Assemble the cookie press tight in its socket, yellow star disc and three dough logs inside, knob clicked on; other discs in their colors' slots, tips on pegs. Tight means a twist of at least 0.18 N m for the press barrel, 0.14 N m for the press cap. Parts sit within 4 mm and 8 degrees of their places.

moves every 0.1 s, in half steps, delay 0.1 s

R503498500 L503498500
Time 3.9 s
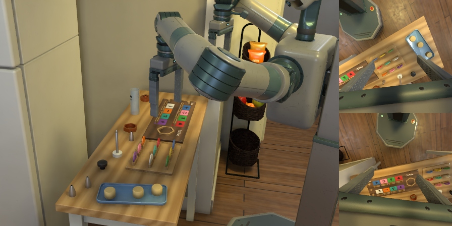C525 R552612608500600500448500415128e573556689 L501623523500600500447500415128e529565444

R503494500 L503494500
R503486500e499488499 L503484500e499486501
R503470500e499474501 L503470500e499470501
R504454502e499458501 L504452502e499454501
R504440502e500446500 L504438502e500442503
R504434502e501442499 L504432502e500438503
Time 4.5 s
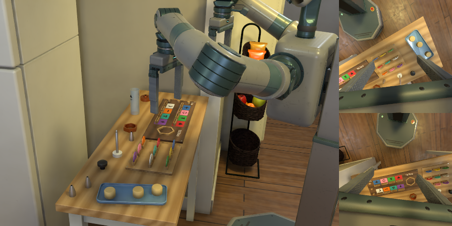C525 R552607608500600500448500415128e573550689 L501618523500600500447500415128e529559444

R503434500e500442497 L503434500e500438503
R503440500e499446499 L503438500e499442501
R503442500e497446500 L503442500e499442501
R503440500e497444500 L503440500e499440501
R503440500e497444500 L503440500e499440501
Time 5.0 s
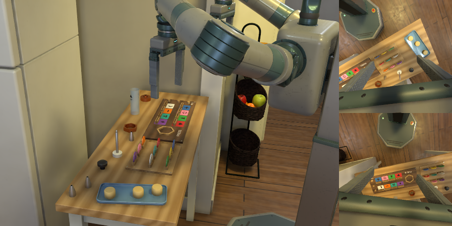C525 R552595608500600500447500415128e573539689 L501606523500600500447500415128e530547444

R504438502e500442500 L503438500e499440501
R504442502e500444500 L503440500e499442501
R504442502e500446500 L503442500e499444501
R503444500e497448500 L504442502e499444501
R503444500e497448500 L504444502e499444501
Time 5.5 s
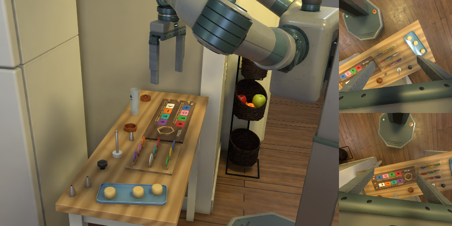C525 R552583608500600500448500415128e573527689 L501594523500600500447500415128e530536444

R503448500e497450500 L504448502e496448501
R503460500e496456501 L503460500e494456500
R504476502 L503474500
hold
hold
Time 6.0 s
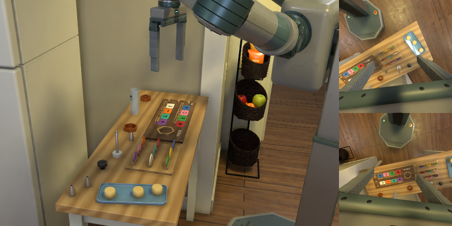C525 R552575608500600500448500415128e573519689 L501586523500600500447500415128e529528443

hold
hold
B500502502
B500508510
B501517523
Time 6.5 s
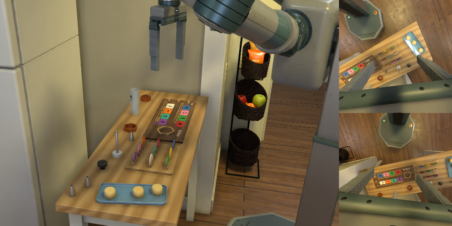C525 R551575607500600500449500414128e571519688 L502586521500600499448499414128e530528441

B501527535
B501536546
R498498489 B500544556
B500550565
B500554570
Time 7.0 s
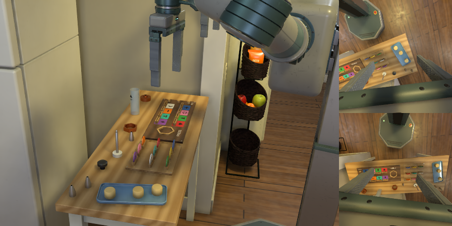C525 R535575573500600500465500406128e540519656 L502586479500600499465500406128e545528407

B499557574
B499559577
B499558576
B499556573
B499553569
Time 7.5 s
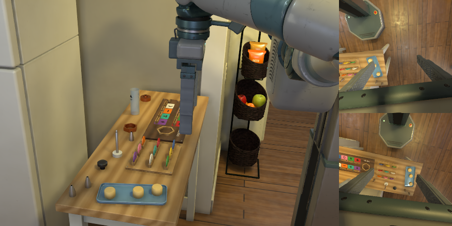C525 R523575517500600500493500400128e505519599 L518586418501600500492500400128e580528361

B500547562
B501540553
B501533543
B500524531
B500514519
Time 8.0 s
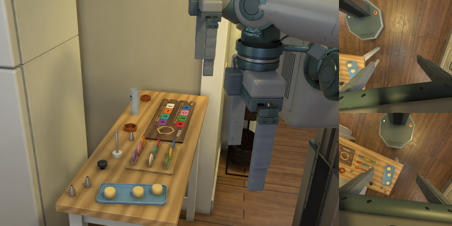C525 R525575480500600500511500401128e492519558 L538586382500600500511500401128e609527337

hold
hold
hold
hold
hold
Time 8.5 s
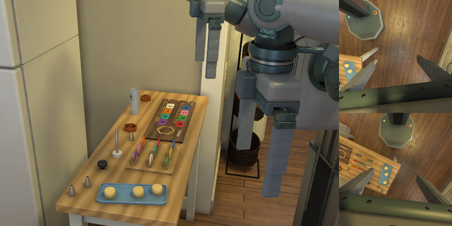C525 R525575479500600500512500401128e491519555 L539586381501600500512499401128e611528336

hold
hold
hold
hold
hold
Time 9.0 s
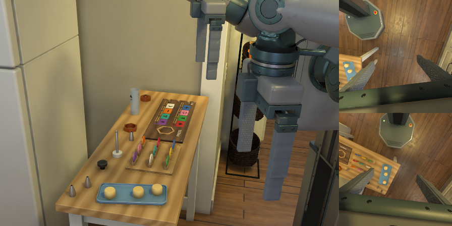C525 R525575478500600500512500401128e491519555 L539586380500600500512500401128e611528336

hold
hold
R493500522500508500460
R480506547500518500460
R463530582500530500460
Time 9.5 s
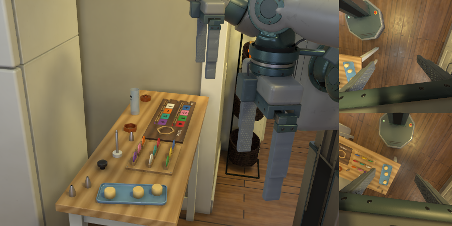C525 R524575480500600500509500400089e491519558 L539586380500600500512500401128e611528336

R450558606500540500485
R444580620500546500500e495560639
R441592626500548500500e504568645
R441598626500548500500e513574644
R442600624500550500500e522580644
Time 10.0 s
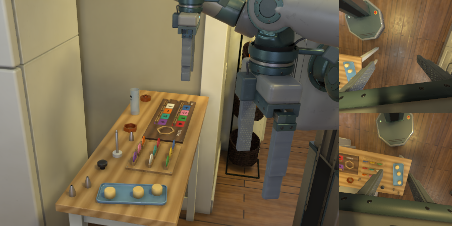C525 R513590503500600499479499402074e491531584 L539586380500600500512500401128e611528336

R444600626501550501500e531582639
R442600627501550501500e542580640
R442600627501548501500
R442602627500548500500
R442602627500548500500
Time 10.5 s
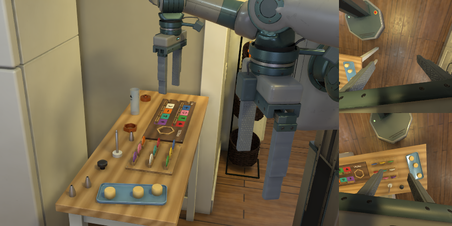C525 R500610527500600499447499415074e499547612 L539586380500600500512500401128e611528336

R441602629503550500500
R441602629503550500500e575560599
R441602626501550501500
R441600626501550501500
R441600626501548501500
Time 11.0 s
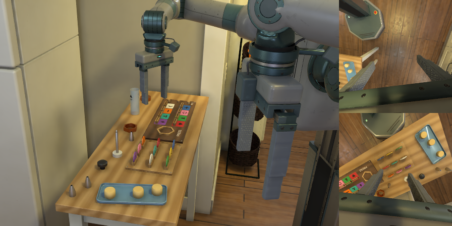C525 R488631552501600499422500438074e514560633 L539586380500600500512500401128e611529336

R441600626501548501500
R441602626501548501500
R439602627501550501500
R439602627501550501500e544528531
R439600627501550501500
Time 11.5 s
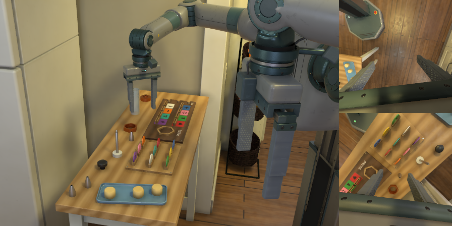C525 R476651577501600500405501467074e526569643 L539586380500600500512500401128e611528336

R439600624501550504500
R442604622501548504500
R446604613500544503500
R454596592501536501500
R465582566501526501500
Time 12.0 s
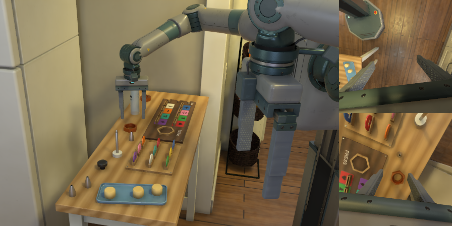C525 R465672600501600499400501499074e530575645 L539586381500600500512500401128e611528336

R480556537501516501500
hold
hold
hold
hold
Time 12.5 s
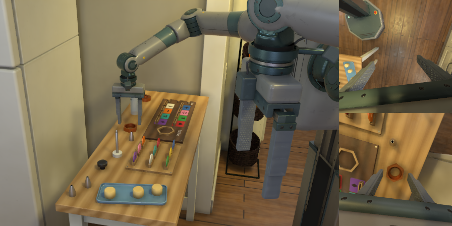C525 R462679605501600500400501506074e529578644 L539586380500600500512500401128e611528336

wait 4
R501496499
hold
hold
hold
R504508502500500503500
R508518503
R508526503
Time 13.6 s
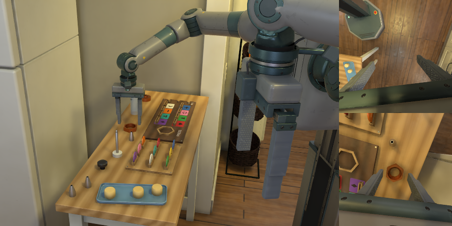C525 R462680605500600500400500506074e530578644 L539586380500600500512500401128e611528336

R505526503
R503520500
R500510500500500500460
R501502499500500500460
R503500500500500500460
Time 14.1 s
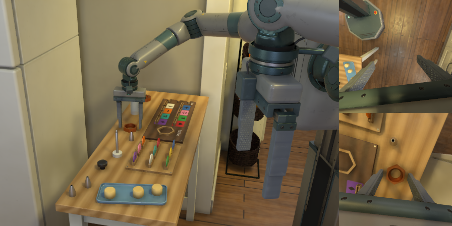C525 R463684605500600500400500506070e529580644 L539586380500600500512500401128e611528336

R503498500500500500490
R503496500500500500490
R506480500500500500490
R511462498500504500500
R541448492500520500500
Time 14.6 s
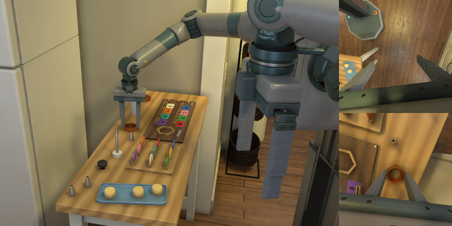C525 R463682605500600500400500506053e530579644 L539586380500600500512500401128e611528336

R577446484500540500500e552468537
R614456478500556500500e570470545
R636468475500566500500e578476545
R645482472499570499500e576482540
R640492471499570499500
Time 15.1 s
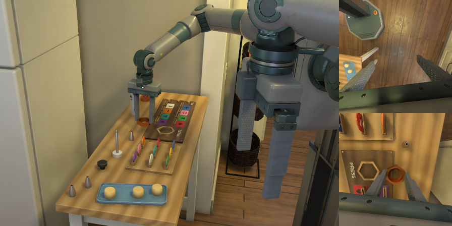C525 R483674601499600500409499540053e543574653 L539586380500600500512500401128e611528336

R616508477499558499500
R586520482499544499500
R552520489499526499500
R527514494
hold
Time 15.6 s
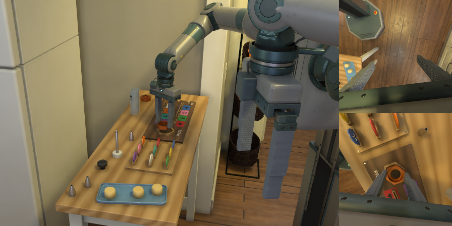C525 R500677597499600500424500565053e551574656 L539586380500600500512500401128e611528336

hold
R503498500
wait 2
R503504500
R504512502501500499500
R505520503
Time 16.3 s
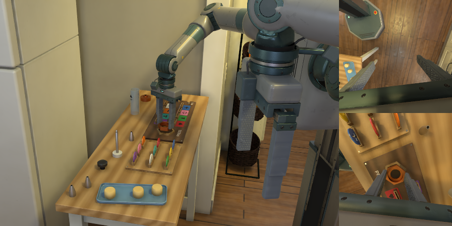C525 R500678598500600500424500565053e551574656 L539586380500600500512500401128e611528336

R504524502
R504520502
hold
hold
hold
